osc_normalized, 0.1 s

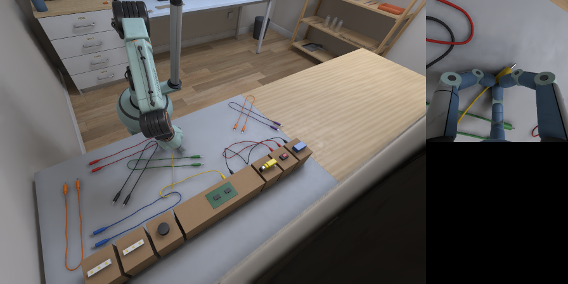R 408 -18 4, -30 31 -90, 31 92 22, 5, tips 0 -11 132, 10 6 129, -6 5 132. Base. Camera 885 -189 636, -50 38 -78, 54 84 6

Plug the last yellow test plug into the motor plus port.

[0.000, 0.000, 0.012, 0.000, 0.000, 0.000, 1.00, 0.000, 0.000, 0.000, 0.000, 0.000, 0.000, 0.000, 0.000, 0.000, 0.000, 0.000, 0.000]
